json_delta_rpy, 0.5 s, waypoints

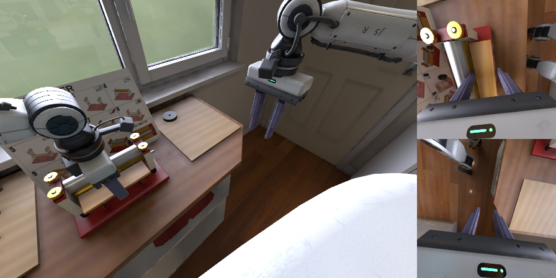R 360 -340 1062, 0 0 -100, 97 23 0, 40. L 461 69 962, 13 3 -99, -97 -21 -13, 67. Head -30 45. Camera 140 -41 1362, 61 -35 -71, -50 -87 0

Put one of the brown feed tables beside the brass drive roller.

{"right": {"position": {"x": 0.2, "y": 0.2, "z": -0.3}}, "left": {"position": {"x": -6.9, "y": 12.5, "z": 45.6}, "rotation": {"roll": 0.2, "pitch": -0.3, "yaw": 0.8}, "grip": 0.47}, "head": {"pan": 0.1, "tilt": 0.0}}
